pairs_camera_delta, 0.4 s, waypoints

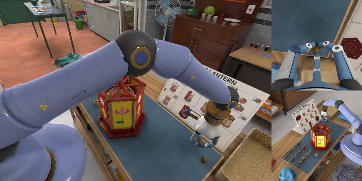R 266 218 598, -4 78 62, 96 -16 25, 11, tips 0 -13 146, 12 6 145, -12 7 146. Base. Camera 1396, 4 -79 -62

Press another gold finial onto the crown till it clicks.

position x=-50 y=-79 z=-12 rotation rx=-0.2 ry=+3.5 rz=+3.0 grip=-11 thumb thumb_x=+0 thumb_y=+15 thumb_z=-8 index index_x=-18 index_y=-8 index_z=-11 middle middle_x=+20 middle_y=-12 middle_z=-13
